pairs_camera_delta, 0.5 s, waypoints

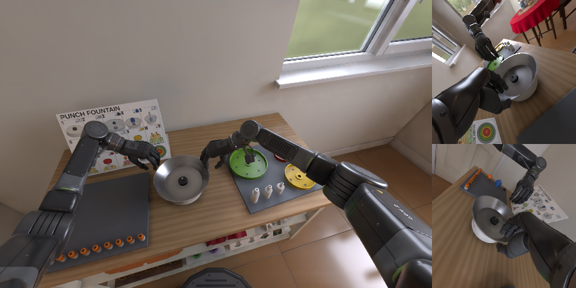R -16 88 701, -20 68 70, -98 -12 -16, 23, tips 15 28 124, 21 65 125, 4 66 125, -12 66 121, -27 68 109. L -262 92 695, 21 67 71, -98 16 14, 22, tips 15 -29 124, 21 -65 125, 4 -65 125, -13 -66 121, -27 -68 109. Base. Head 0 46. Camera 1458, -1 -69 -72

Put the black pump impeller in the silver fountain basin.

R: position x=-6 y=+1 z=-3 rotation rx=+0.2 ry=+0.3 rz=-0.2 grip=+1 index index_x=+0 index_y=+0 index_z=+1 middle middle_x=+0 middle_y=+0 middle_z=+0 ring ring_x=+0 ring_y=+0 ring_z=+0 little little_x=+0 little_y=+0 little_z=+0 | L: position x=-7 y=+2 z=-1 rotation rx=+0.1 ry=+0.2 rz=-0.2 grip=+1 thumb thumb_x=+0 thumb_y=+0 thumb_z=+0 index index_x=+0 index_y=+0 index_z=+0 middle middle_x=+0 middle_y=+0 middle_z=+0 ring ring_x=+0 ring_y=+0 ring_z=+0 little little_x=+0 little_y=+0 little_z=+0 | base forward=+2 left=-6 turn_left=+0.8
